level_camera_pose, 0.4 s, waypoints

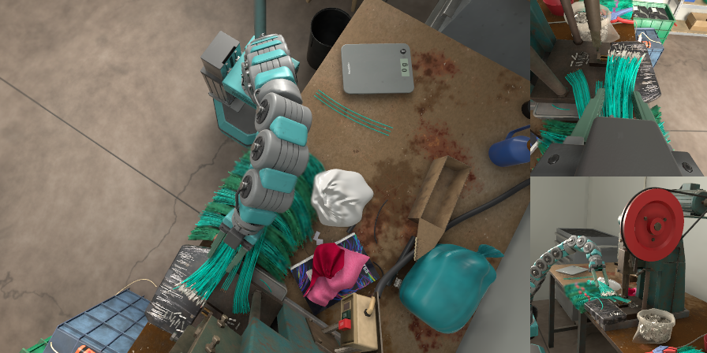R -106 618 -103, -46 62 -63, -81 0 59, 44. Camera 1505, 0 99 15, 100 0 0
R474654224454562437419500559044

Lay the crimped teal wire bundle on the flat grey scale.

R497648256475564427405500533035
